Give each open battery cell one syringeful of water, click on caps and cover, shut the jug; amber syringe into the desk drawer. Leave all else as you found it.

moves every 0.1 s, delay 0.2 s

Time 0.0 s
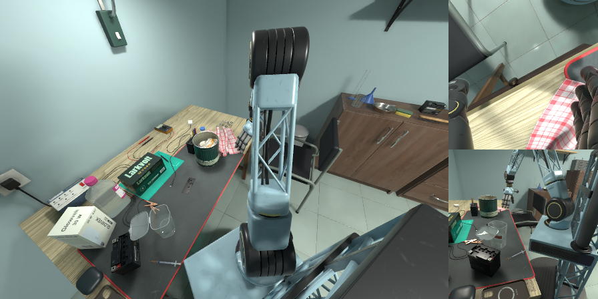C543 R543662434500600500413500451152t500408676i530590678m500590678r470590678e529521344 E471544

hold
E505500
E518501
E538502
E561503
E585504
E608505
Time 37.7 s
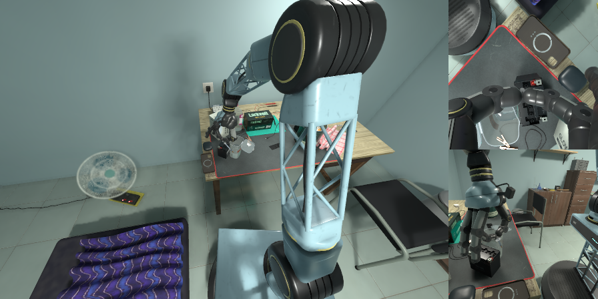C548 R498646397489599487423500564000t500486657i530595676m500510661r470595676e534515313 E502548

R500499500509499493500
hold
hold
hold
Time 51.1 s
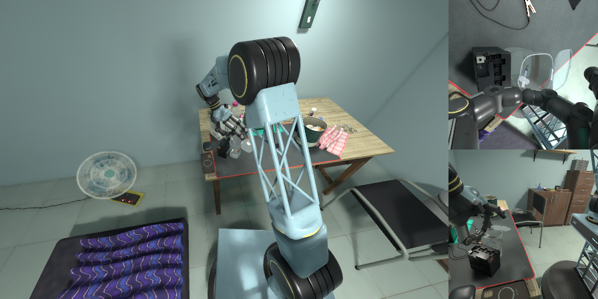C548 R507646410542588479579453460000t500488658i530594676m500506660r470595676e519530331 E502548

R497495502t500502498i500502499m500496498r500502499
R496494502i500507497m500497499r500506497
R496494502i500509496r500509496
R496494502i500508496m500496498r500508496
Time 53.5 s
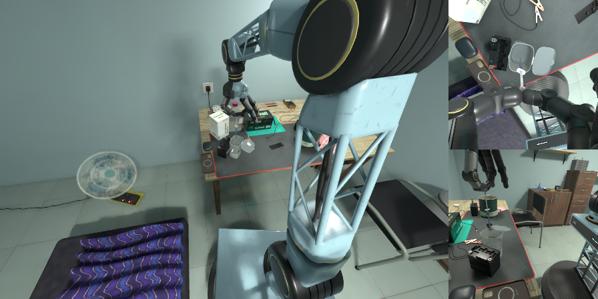C548 R515608408505600496597494477000t500487658i530599674m500506660r470600674e541510302 E502548

R481508529500482500500m500492496r500497501
R487513521500487500500r500497501
R493519510500493500500r500498501
R498525504i500499500
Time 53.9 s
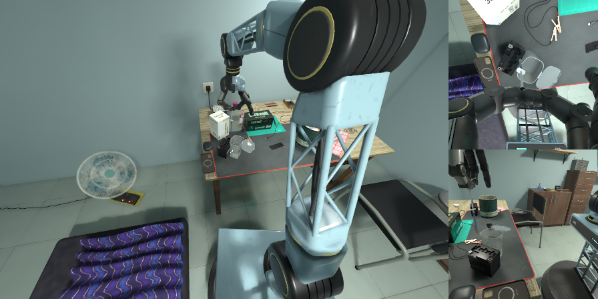C548 R509610418504600496600497503000t500488658i530596676m500506660r470596676e539514312 E502548

R500525500
R500520500r500499500
R500511499
R500505499501500500500
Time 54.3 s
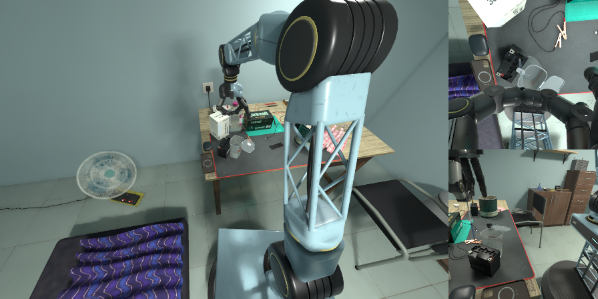C548 R509619419504600496600497505000t500488658i530594676m500506660r470595676e539516315 E502548

hold
R500499500
hold
hold
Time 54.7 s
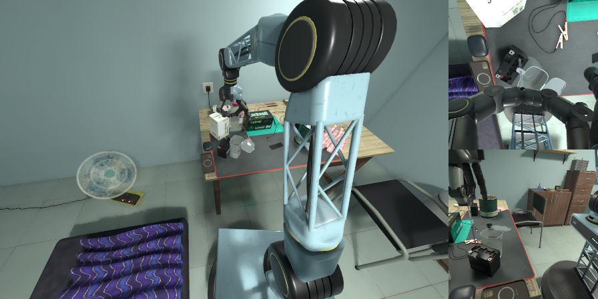C548 R509620419504600497600497505000t500488658i530594676m500506660r470594676e539516315 E502548

hold
R501501499
R502502498
hold
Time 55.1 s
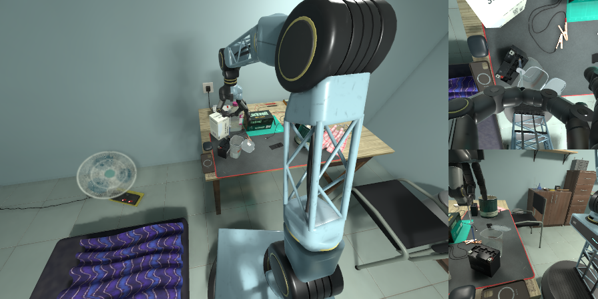C548 R509620419504600497600497505000t500488658i530594676m500506660r470594676e539516315 E502548

hold
hold
R500502500
R500504500
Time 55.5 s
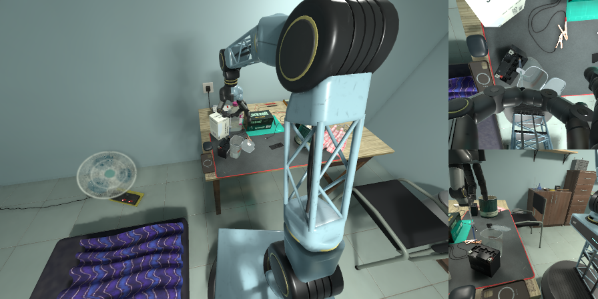C548 R509621418504600497600497505000t500488658i530594676m500506660r470594676e539516315 E502548

R500505500
R500505500
R500504499
R500504499
